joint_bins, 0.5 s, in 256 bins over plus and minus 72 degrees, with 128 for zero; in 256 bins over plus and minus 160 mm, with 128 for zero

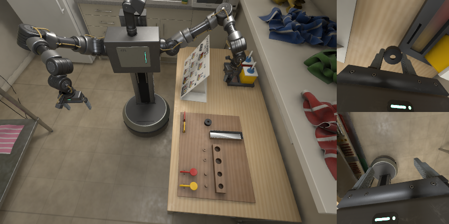R joints 136 33 -128 103 -73 35 152, 511 -299 154, 0 0 -100, 0 -100 0, 110. L joints 22 124 -41 106 -66 26 101, 236 675 77, 0 0 -100, -13 99 0, 45. Torso joints 612. Base. Camera 1076 177 949, -54 4 -84, 5 100 2

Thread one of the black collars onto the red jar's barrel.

128 128 128 128 128 128 128 255 127 136 129 119 123 139 121 84 128 128 128 128
